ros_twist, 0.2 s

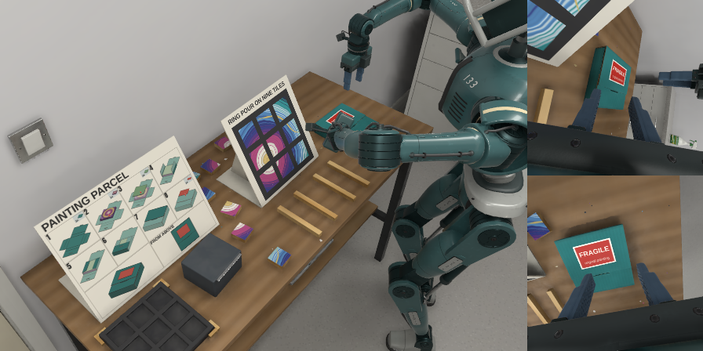R 418 -258 172, -1 0 -100, -48 -88 0, 60. L 438 -24 152, 12 -83 -54, -31 -55 78, 40. Base. Camera 367 1168 1129, 17 -68 -71, -97 -25 0

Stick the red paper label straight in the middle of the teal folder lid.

finished: true
